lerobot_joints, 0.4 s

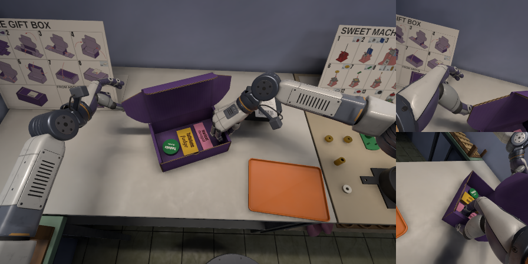R joints 79 32 -90 74 114 -59 -60, 591 -79 42, 1 1 -100, -3 100 1, 3, tips 15 35 123, 22 53 124, 8 53 124, -10 44 56, -22 41 51. L joints 67 40 -63 65 94 -32 31, 766 199 147, 19 -75 -64, -98 -15 -11, 78, tips 15 -1 125, 23 -93 125, 6 -93 125, -10 -40 66, -21 -39 59. Torso joints 659. Camera 314 118 631, 47 -18 -87, -31 -95 3
{"right_j1.pos": 78.9, "right_j2.pos": 31.7, "right_j3.pos": -89.9, "right_j4.pos": 74.3, "right_j5.pos": 114.2, "right_j6.pos": -59.2, "right_j7.pos": -59.5, "right_grip.pos": 3, "right_thumb_x.pos": 15.4, "right_thumb_y.pos": 35.0, "right_thumb_z.pos": 123.3, "right_index_x.pos": 22.3, "right_index_y.pos": 53.3, "right_index_z.pos": 124.2, "right_middle_x.pos": 7.7, "right_middle_y.pos": 53.1, "right_middle_z.pos": 123.8, "right_ring_x.pos": -9.8, "right_ring_y.pos": 43.7, "right_ring_z.pos": 55.9, "right_little_x.pos": -21.9, "right_little_y.pos": 41.3, "right_little_z.pos": 50.8, "left_j1.pos": 66.7, "left_j2.pos": 40.5, "left_j3.pos": -63.3, "left_j4.pos": 65.4, "left_j5.pos": 94.1, "left_j6.pos": -31.6, "left_j7.pos": 30.6, "left_grip.pos": 81, "left_thumb_x.pos": 15.2, "left_thumb_y.pos": -0.5, "left_thumb_z.pos": 124.6, "left_index_x.pos": 23.4, "left_index_y.pos": -93.2, "left_index_z.pos": 125.2, "left_middle_x.pos": 6.5, "left_middle_y.pos": -93.3, "left_middle_z.pos": 125.0, "left_ring_x.pos": -10.3, "left_ring_y.pos": -40.1, "left_ring_z.pos": 66.0, "left_little_x.pos": -21.4, "left_little_y.pos": -38.9, "left_little_z.pos": 59.3, "t1.pos": 659.3}

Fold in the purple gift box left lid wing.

{"right_j1.pos": 78.1, "right_j2.pos": 31.5, "right_j3.pos": -90.1, "right_j4.pos": 73.4, "right_j5.pos": 114.2, "right_j6.pos": -59.1, "right_j7.pos": -60.3, "right_grip.pos": 0, "right_thumb_x.pos": 19.3, "right_thumb_y.pos": 67.9, "right_thumb_z.pos": 107.0, "right_index_x.pos": 20.2, "right_index_y.pos": 39.4, "right_index_z.pos": 117.2, "right_middle_x.pos": 4.7, "right_middle_y.pos": 38.3, "right_middle_z.pos": 115.9, "right_ring_x.pos": -9.9, "right_ring_y.pos": 43.7, "right_ring_z.pos": 55.9, "right_little_x.pos": -21.6, "right_little_y.pos": 41.4, "right_little_z.pos": 50.7, "left_j1.pos": 64.5, "left_j2.pos": 49.8, "left_j3.pos": -66.2, "left_j4.pos": 83.4, "left_j5.pos": 82.1, "left_j6.pos": -28.4, "left_j7.pos": 48.7, "left_grip.pos": 64, "left_thumb_x.pos": 15.1, "left_thumb_y.pos": -7.7, "left_thumb_z.pos": 123.7, "left_index_x.pos": 23.3, "left_index_y.pos": -82.1, "left_index_z.pos": 125.1, "left_middle_x.pos": 6.4, "left_middle_y.pos": -84.2, "left_middle_z.pos": 125.0, "left_ring_x.pos": -10.3, "left_ring_y.pos": -40.0, "left_ring_z.pos": 66.0, "left_little_x.pos": -21.1, "left_little_y.pos": -39.0, "left_little_z.pos": 59.3, "t1.pos": 658.7}
